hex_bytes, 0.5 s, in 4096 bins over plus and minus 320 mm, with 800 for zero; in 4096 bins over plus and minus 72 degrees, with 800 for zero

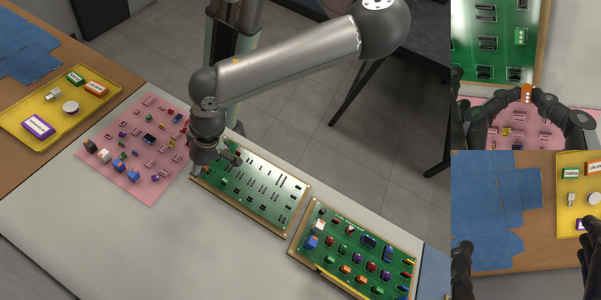R -621 395 742, 0 100 0, 82 0 -57, 126, tips 0 -75 145, 23 74 147, 0 74 147, -23 74 147. L 29 648 355, 4 100 6, -53 7 -84, 5, tips 0 13 144, 23 -80 144, 0 -10 146, -23 -78 145. Base. Camera 728, 11 84 54, 99 -13 0

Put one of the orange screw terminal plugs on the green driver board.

8018047FE800800800000800800800800800800800800800800800800A557A48528007F97F3FFF800800800800800800800800800800800800800800800
